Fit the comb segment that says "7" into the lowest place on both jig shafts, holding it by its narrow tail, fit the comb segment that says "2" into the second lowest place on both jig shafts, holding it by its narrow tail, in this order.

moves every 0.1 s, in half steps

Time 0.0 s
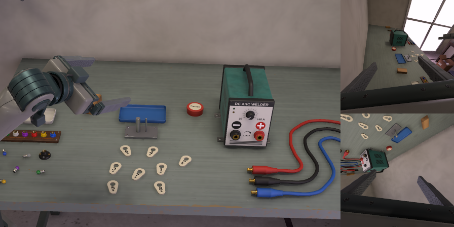C535 R472664516548539578433458562128e372688460 L400663638587536466479466409128e297706636

R496498499500500500480 L496498499
R498502500498500500500
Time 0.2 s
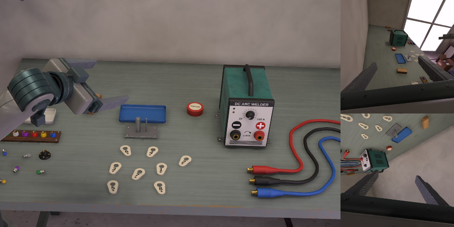C535 R472664516548539578433458562114e372688460 L400663638587536466479466409128e297706636

R500510500494500501475
R506534501481496505500
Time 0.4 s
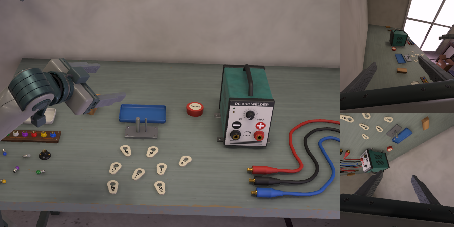C535 R472665516548541578433459562089e372688460 L399663638587537466479466409128e297706636

R514564502462492507481
R522600502443488512500
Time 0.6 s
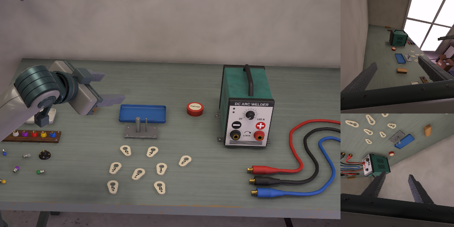C535 R473669516546547576433463564070e373686458 L399663638587537466479466409128e297706636

R528628501426484517480
R529644497417478522500
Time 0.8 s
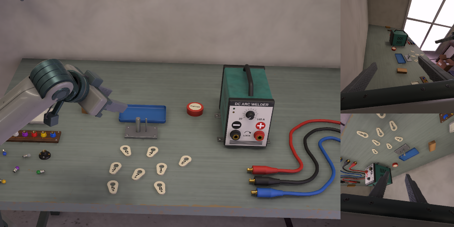C535 R476682517539567564431475568050e378681454 L399663638587537466479466409128e297706636

R528648493412474525496
R527646486412470527500
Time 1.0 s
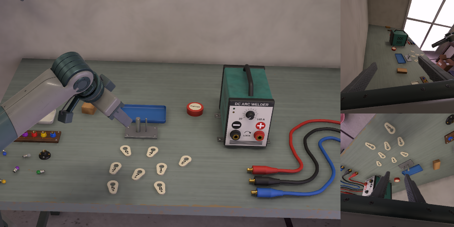C535 R478691516531579553428484567046e386673450 L399663638587537466479466409128e297706636

R525640484414468529500e652398492
R522624481421470531500
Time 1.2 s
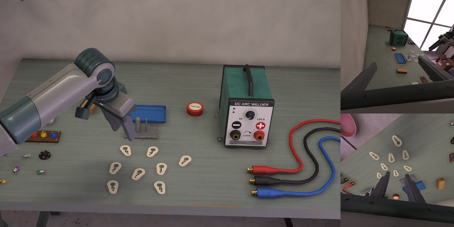C535 R481706515518594529421496562046e398665448 L400663638587537466479466408128e297706636

R520606481432472530500
R517588483440474530500
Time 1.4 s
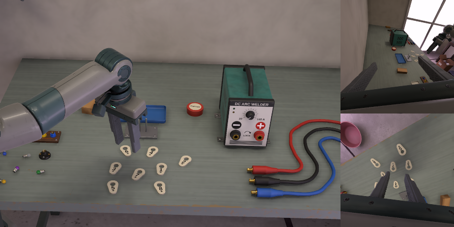C535 R483715514508599511417500556046e410658450 L400663638587537466479466409128e296706636

R513574482446478527500
R511562484453480526500
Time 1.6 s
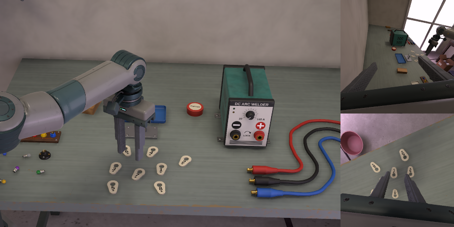C535 R484722513500600496413501550046e422651455 L400663638587537466479466408128e296706636

R509552483459482523500
R508538487470486519500
